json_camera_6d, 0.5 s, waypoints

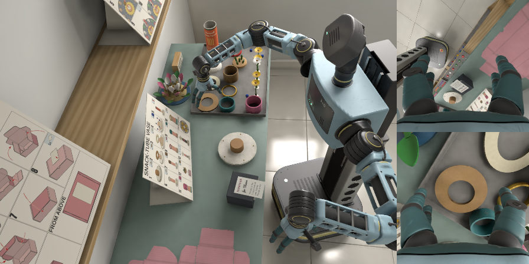R 43 -181 1729, 13 57 81, 82 -52 23, 112, tips 19 -70 129, 19 71 129, -19 71 128, -19 -71 129. L 293 314 1040, 14 56 81, -88 45 -16, 112, tips 19 66 131, 19 -66 131, -19 -66 131, -19 66 131. Base. Camera 1362, -14 -56 -81
{"right": {"position": [0.043, -0.181, 1.729], "rotation": [-0.559, -0.635, 0.533, 0.819, -0.524, 0.234], "gripper": 0.112, "thumb": [0.019, -0.070, 0.129], "index": [0.019, 0.071, 0.129], "middle": [-0.019, 0.071, 0.128], "ring": [-0.019, -0.071, 0.129]}, "left": {"position": [0.293, 0.314, 1.040], "rotation": [0.454, 0.694, -0.559, -0.880, 0.448, -0.159], "gripper": 0.112, "thumb": [0.019, 0.066, 0.131], "index": [0.019, -0.066, 0.131], "middle": [-0.019, -0.066, 0.131], "ring": [-0.019, 0.066, 0.131]}, "base": [0.000, 0.000, 0.000]}

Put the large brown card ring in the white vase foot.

{"right": {"position": [0.045, -0.160, 1.753], "rotation": [-0.558, -0.635, 0.534, 0.819, -0.524, 0.234], "gripper": 0.112, "thumb": [0.019, -0.071, 0.128], "index": [0.019, 0.071, 0.129], "middle": [-0.019, 0.071, 0.129], "ring": [-0.019, -0.071, 0.129]}, "left": {"position": [0.293, 0.314, 1.040], "rotation": [0.454, 0.694, -0.559, -0.880, 0.448, -0.159], "gripper": 0.112, "thumb": [0.019, 0.066, 0.131], "index": [0.019, -0.066, 0.131], "middle": [-0.019, -0.066, 0.131], "ring": [-0.019, 0.066, 0.131]}, "base": [0.000, 0.000, 0.000]}
